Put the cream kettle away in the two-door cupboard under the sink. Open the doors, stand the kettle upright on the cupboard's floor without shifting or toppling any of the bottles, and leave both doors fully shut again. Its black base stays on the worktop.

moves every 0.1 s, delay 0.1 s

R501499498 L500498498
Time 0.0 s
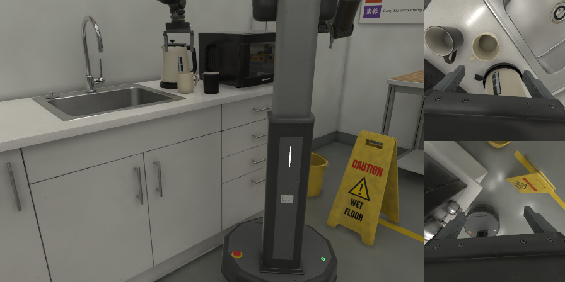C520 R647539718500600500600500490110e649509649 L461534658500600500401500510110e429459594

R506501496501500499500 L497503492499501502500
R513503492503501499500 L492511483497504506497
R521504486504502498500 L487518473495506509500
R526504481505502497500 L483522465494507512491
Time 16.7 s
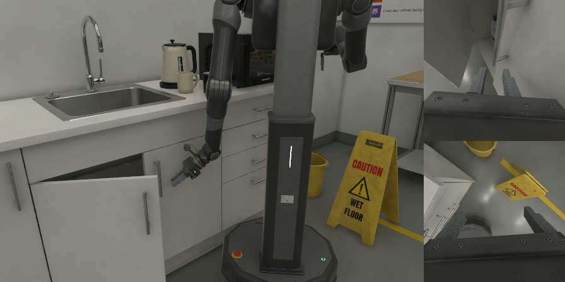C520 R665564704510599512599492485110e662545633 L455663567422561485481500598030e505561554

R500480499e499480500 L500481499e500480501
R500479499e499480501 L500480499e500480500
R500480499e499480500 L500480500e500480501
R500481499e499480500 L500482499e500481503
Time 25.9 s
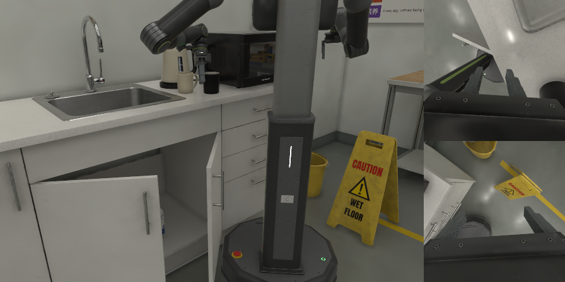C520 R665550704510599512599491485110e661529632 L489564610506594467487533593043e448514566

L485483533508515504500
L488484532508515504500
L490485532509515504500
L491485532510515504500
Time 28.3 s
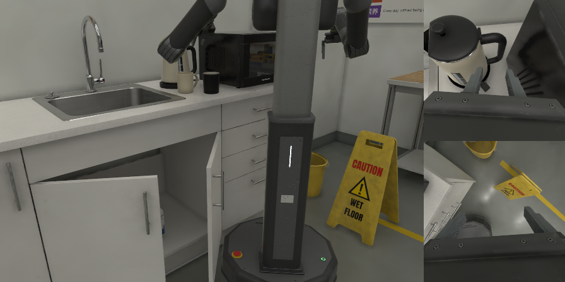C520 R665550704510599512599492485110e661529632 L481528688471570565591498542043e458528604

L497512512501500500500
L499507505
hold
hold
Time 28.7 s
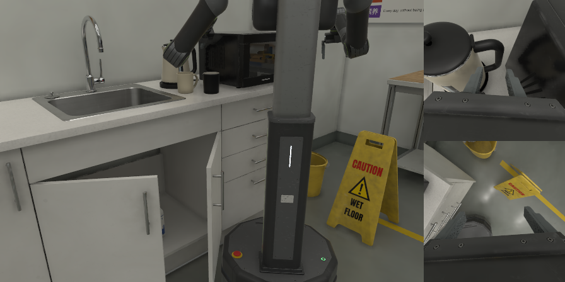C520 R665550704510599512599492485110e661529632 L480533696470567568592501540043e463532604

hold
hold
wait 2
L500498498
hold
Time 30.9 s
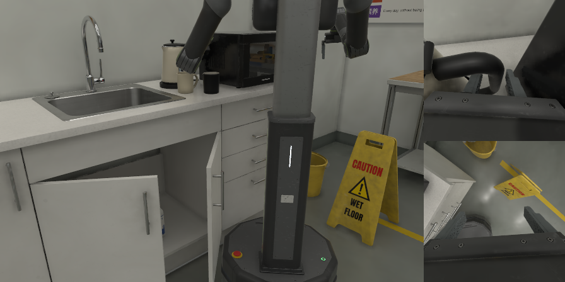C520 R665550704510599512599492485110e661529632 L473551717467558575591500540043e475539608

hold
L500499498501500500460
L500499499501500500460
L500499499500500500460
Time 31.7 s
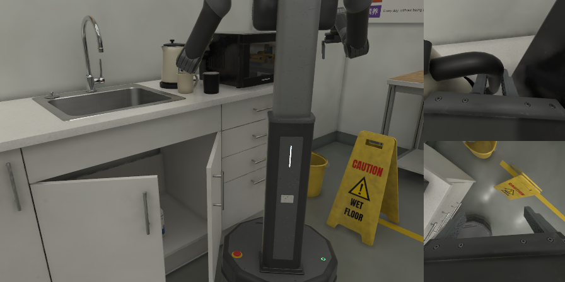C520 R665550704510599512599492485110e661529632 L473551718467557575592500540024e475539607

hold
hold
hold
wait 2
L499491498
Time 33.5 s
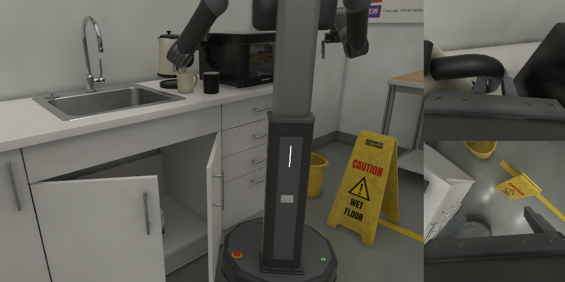C520 R665550704510599512599491485110e661529632 L470540716468557575591498540023e466533609

L484500489496495502500
L472501482495491502500
L461501477495487502500
L454499473496484502500
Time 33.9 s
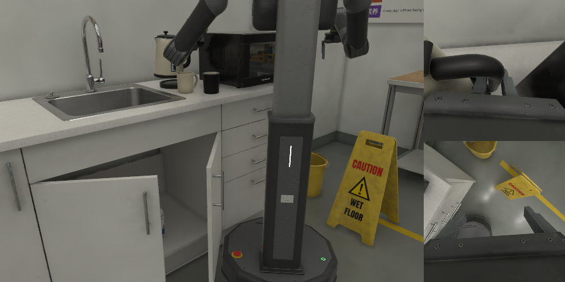C520 R665550704510599512599491485110e661529632 L466541713464560572589499545023e461530607

L453497471497484503500
L454496469498483504500
L456496467498483504500
L459497464498482503500
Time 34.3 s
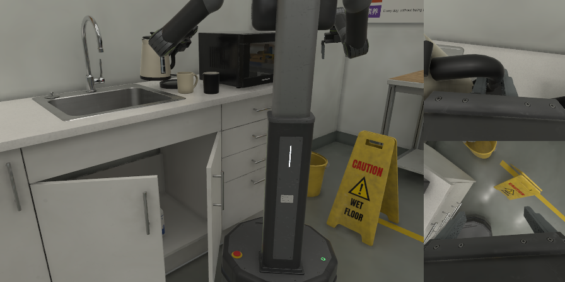C520 R664549704510599512599491485110e661529632 L442542701447562558574499568023e448519600

L463498460498482503500
L469499457497482503500
L475498454497482502500
L481498453497482502500
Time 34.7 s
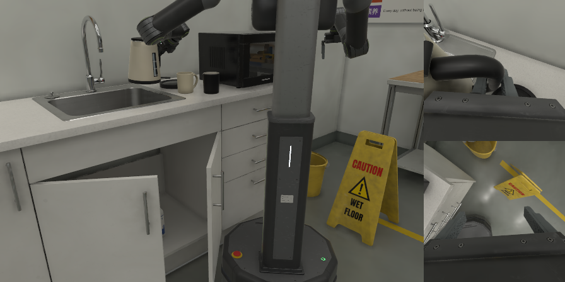C520 R665550704510599512599491485110e662529632 L425542684433561542552499585023e440507591

L486499451497482502500
L491499450497482502500
L495499449497482501500
L498499448497482501500
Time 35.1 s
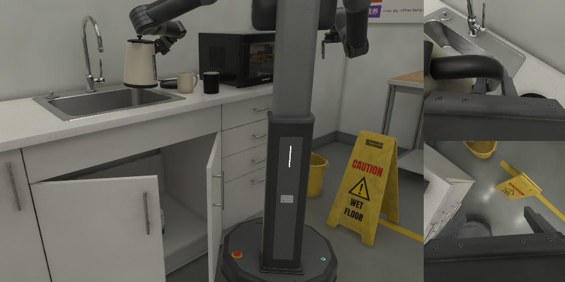C520 R665550704510599512599491485110e662529632 L418543664423561522527499596023e435497584

L501499448497482501500
L503499448496482500500
L505499449496482500500
L508500449496482500500
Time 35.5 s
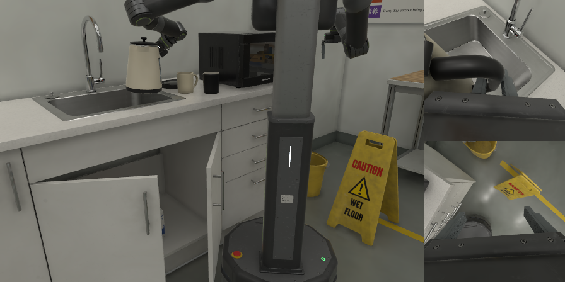C520 R665549704510599512599491485110e662529632 L417544642420560501499498600023e433489578

L510500449497482500500
L512500449497482499500
L514499449496481499500
L516499451496481499500
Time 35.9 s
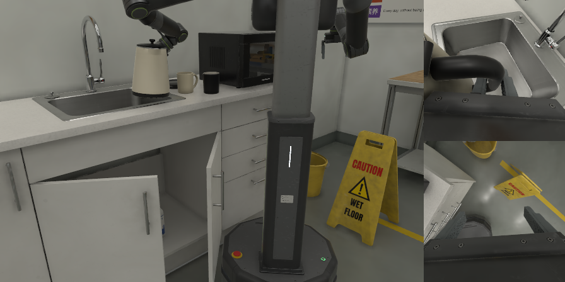C520 R665549704510599512599491485110e661529632 L421545621423560480472496596023e432482573

L518500453497482498500
L520500453497482498500
L522500454497482498500
L525500456497482498500
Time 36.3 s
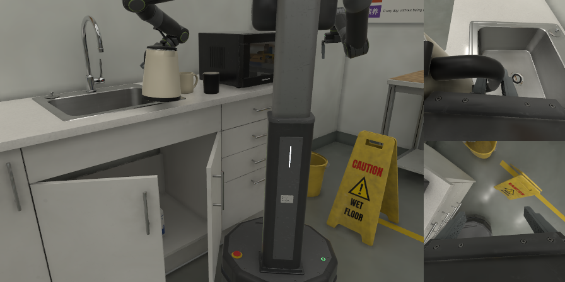C520 R665550704510599512599491485110e661529632 L427546601431560459447496584023e432477569

L526499458497481498500
L528500460497481497500
L530501462498482497500
L532502463498482497500
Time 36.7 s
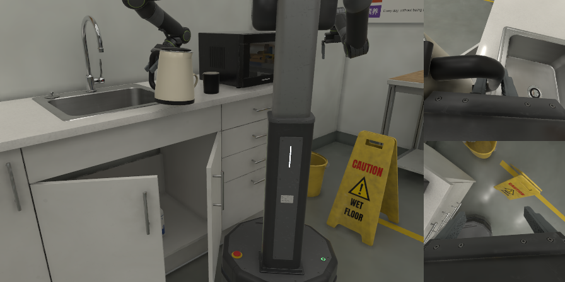C520 R665549704510599512599491485110e661529632 L437547583445560442425495566023e433475564

L532502464498481496500
L533503466498481496500
L534505469498482497500
L535507471499482496500
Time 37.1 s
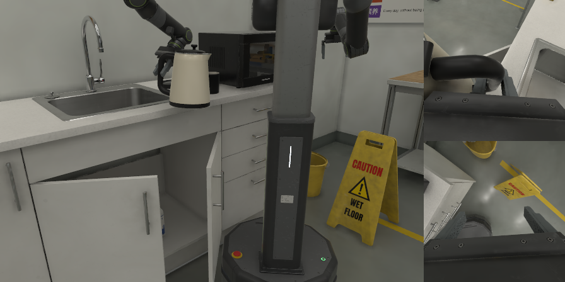C520 R665549704510599512599491485110e661529632 L449549569463560430410495543023e435476556

L535509473500482496500
L533513476500482497500
L530518478499482497500
L526523479500482496500
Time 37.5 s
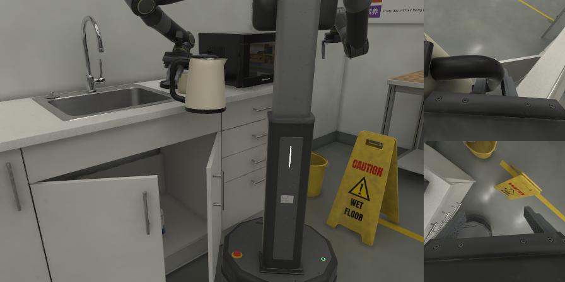C520 R665549704510599512599491485110e661529632 L462553558481561423402494520023e443483544

L521527481501482497500
L514529483501482497500
L509531484501482497500
L503529484502483497500
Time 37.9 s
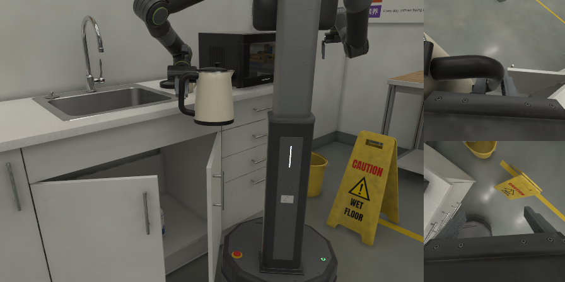C520 R665549704510599512599492485110e661529633 L472566548506561421401495488023e452491534

L499527484502483498500
L496524484502483498500
L494521484502483498500
L493517484502483498500
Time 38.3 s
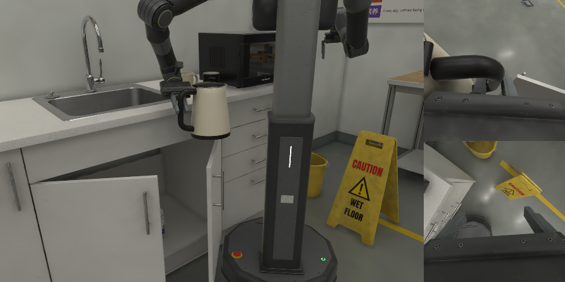C520 R665550704510599512599491485110e661529633 L471580541528562426408495461023e456492531

L492514483502483499500
L492512482502483499500
L493510481502483499500
L495509482503483499500
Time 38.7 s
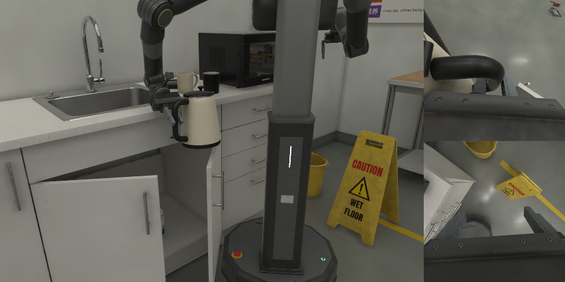C520 R665549704510599512599491485110e661529633 L468587534544562436420495440023e456492531

L496508482503483499500
L497510483502483499500
L500512485502483499500
L504516488502483500500
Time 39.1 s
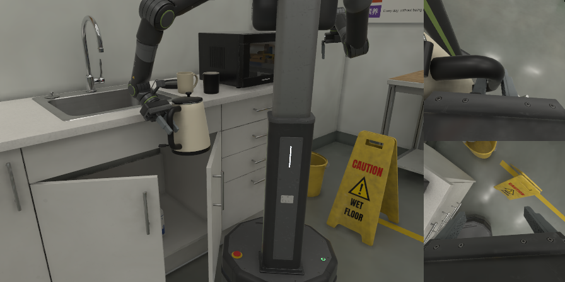C520 R665549704510599512599491485110e661529633 L465593525562563453443496418023e458494530

L509520492503483500500
L515525498503483500500
L521531505503483500500
L523533514503484500500
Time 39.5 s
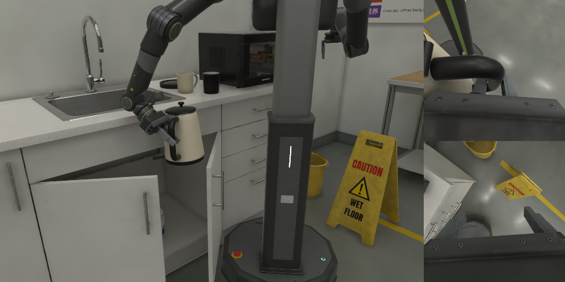C520 R665549704510599512599491485110e661529633 L468601522571564470465496407023e463503530

L521532524504487500500
L516525526504490500500
L510516520503493500500
L505507511503496500500
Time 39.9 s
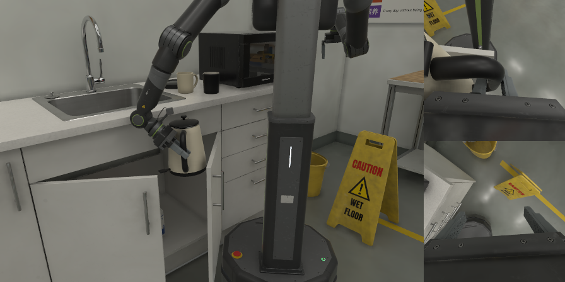C520 R665549704510599512599491485110e661529633 L477616530576564488487496401023e470518537

L502501504
hold
L501497499504500500500
L501497500505500499500
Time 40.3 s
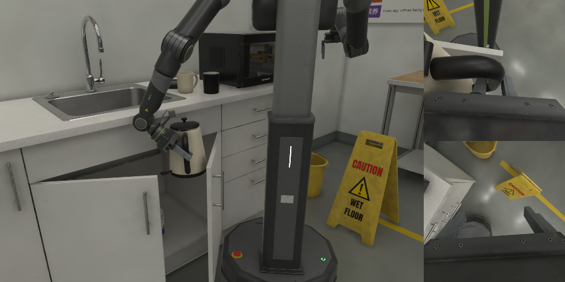C520 R665549704510599512599491485110e661529633 L479620534576564491492496400023e471520539

L500498500505500499500
L500498501504500499500
hold
L501498500504500500500
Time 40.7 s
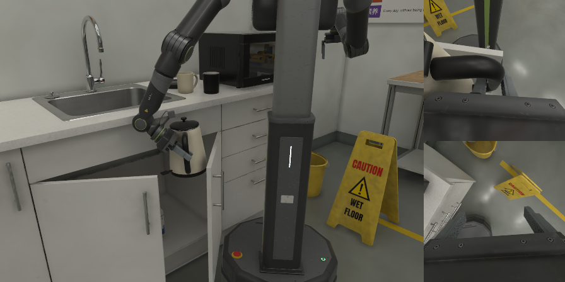C520 R665550704510599512599491485110e661529633 L479620534577563493493498400023e471521540

hold
hold
R501501499 L500499499
R501505499e499505500 L500502500e499504501
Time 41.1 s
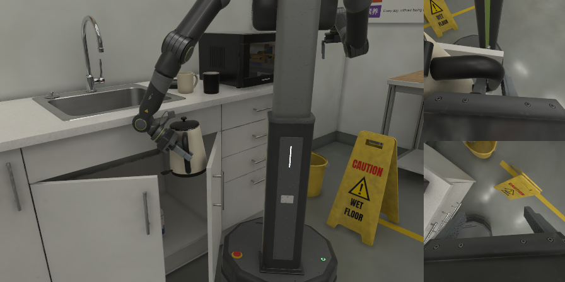C520 R665549704510599512599491485110e661529633 L479620534577563494493499400023e471521540

R501510499e499511500 L500507500e499509499
R501514499e500516500 L500512500504500500500e499513498
R502518499e500519500 L500517500e499518500
R502522499e499521499 L501521500503500500500e500523503
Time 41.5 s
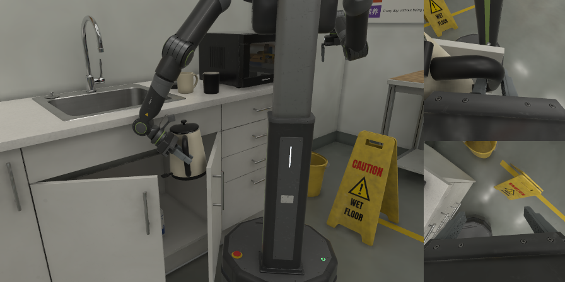C520 R665554704510599512599491485110e661533632 L479624534578563494493500400023e471526541

R501524499e499522498 L501522500e500523504
R501521499e499521499 L500519500e499520500
R501520499e499521500 L500518499e499519499
R501518499e499520500 L500516499e499517497
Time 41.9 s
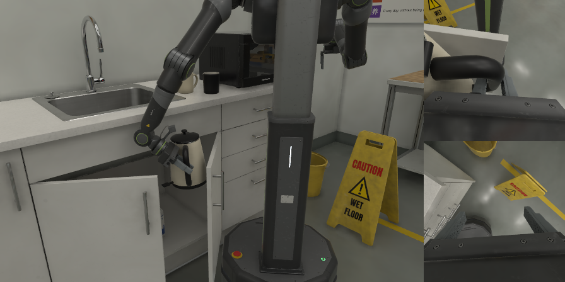C520 R665564704510599512599491485110e661542632 L479635534578563494493499400023e471536543

R501519499e499520500 L500517500e499517498
R501518499e500520500 L500516500e499517497
R501519499e499520500 L500517500e499518499
R501519499e500520500 L500517499e499517498
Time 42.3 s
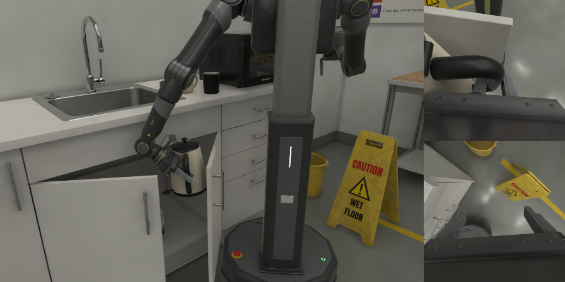C520 R665573704510599512599491485110e661551632 L479643534578563494493499400023e471545543

R501520499e500521500 L500518500e499518498
R501519499e500520500 L500517500e499517496
R502519499e500520500 L500517500e499517497
R502519499e500520500 L500517500e499518499
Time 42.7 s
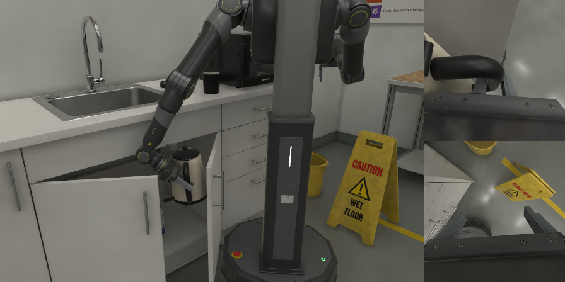C520 R665582704510599512599491485110e661560632 L479652534578563494493499400023e471554543

R501518499e499520500 L500516500e499517498
R501518499e499520500 L501516500e499516497
R501519499e499520500 L500517500e499518499
R501519499e499520500 L500517500e499517498
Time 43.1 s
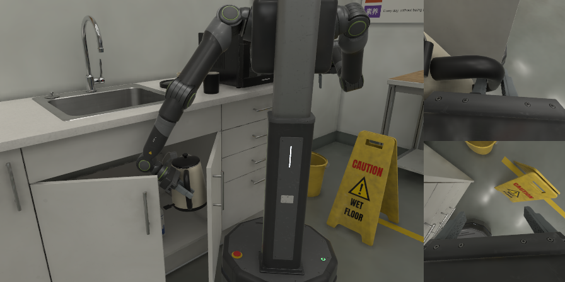C520 R665590704510599512599491485110e661568632 L479661534578563494493499400023e471562542

R501519499e499520500 L500517500e499517497
R501519499e499520500 L500517500e499518498
R501518499e499520500 L500517500e499517498
R501516499e500519501 L500514500e498514493
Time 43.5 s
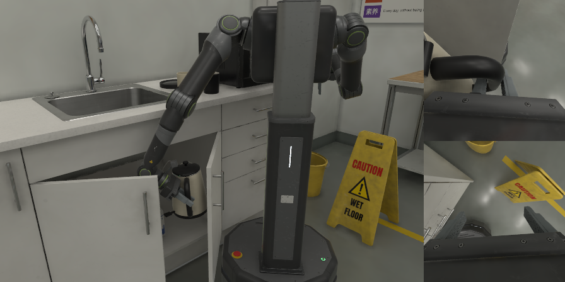C520 R665599704510599512599491485110e661577632 L479670534578563494493499400023e471571543

R501511499e501516502 L500509500e498508489
R501506499e500509502 L500504500e499505494
Le499502498
hold
